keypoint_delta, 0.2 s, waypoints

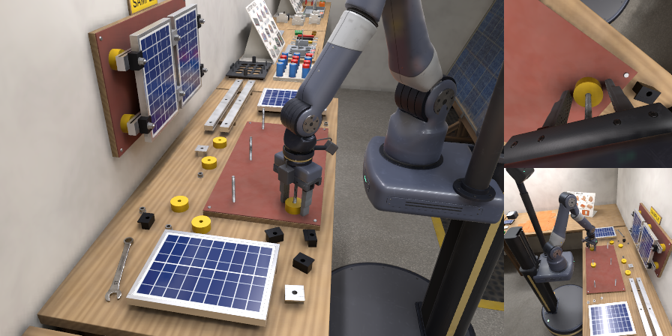R 105 570 778, 0 100 0, 63 0 -78, 58. Base. Camera 604, 0 52 86, 100 -1 0

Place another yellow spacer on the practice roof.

R495483498500499500500499500 B500500500
